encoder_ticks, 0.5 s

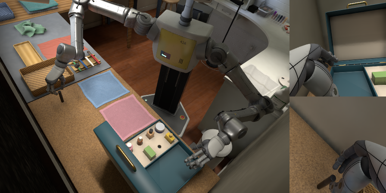R joints 78 93 -103 116 48 -39 75, 618 -478 107, 0 0 -100, 99 -16 0, 29, tips 15 29 134, 26 74 135, 7 74 135, -11 44 71. L joints 10 64 -9 124 58 -41 45, 616 323 151, 27 -54 -80, -94 5 -34, 104, tips 9 10 133, 25 -112 135, 6 -113 135, -11 -113 131. Torso joints 641. Base. Camera 1119 235 1016, -61 -23 -76, -46 88 11
2941,3110,880,3364,2596,1602,2897,29,15,29,134,26,74,135,7,74,135,-11,44,71,2165,2772,1940,3456,2707,1580,2557,104,9,10,133,25,-112,135,6,-113,135,-11,-113,131,641,0,0,2048

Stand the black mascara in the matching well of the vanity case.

2905,3094,882,3351,2552,1619,2930,31,15,27,134,25,75,135,7,72,135,-11,43,72,2164,2772,1941,3456,2707,1580,2557,104,9,10,133,25,-112,135,6,-113,135,-11,-113,131,641,0,0,2048
